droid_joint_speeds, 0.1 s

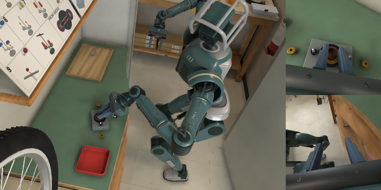R joints 26 108 -30 137 -26 47 -76, 291 -197 91, 9 81 -57, 99 -10 1, 50. L joints 78 73 -79 126 -144 74 75, 517 340 53, 77 22 -60, 27 -96 0, 21. Torso joints 277. Base. Camera 361 1105 1009, -2 -70 -72, -99 -8 11

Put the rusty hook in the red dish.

[0.00, 0.00, 0.00, 0.00, 0.00, 0.00, 0.00, 0.55, -0.01, -0.01, -0.01, -0.02, -0.02, -0.01, 0.01, 0.87, 0.000, 0.000, 0.000, 0.00]
